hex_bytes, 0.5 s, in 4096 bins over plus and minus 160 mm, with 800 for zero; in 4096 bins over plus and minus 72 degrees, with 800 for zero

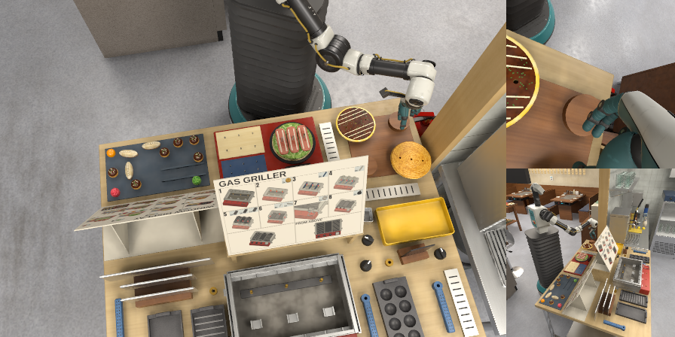R 496 1437 746, 2 91 -42, 22 41 89, 38, tips 15 21 124, 23 74 126, 6 74 125, -10 41 65, -21 39 58. Base. Camera 1538, -2 93 37, 100 2 0

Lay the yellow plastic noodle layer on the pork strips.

7BD6F18DD94C6FE600A438048017FE8007F77FA8007F87FD8018008127FC80080E800800800
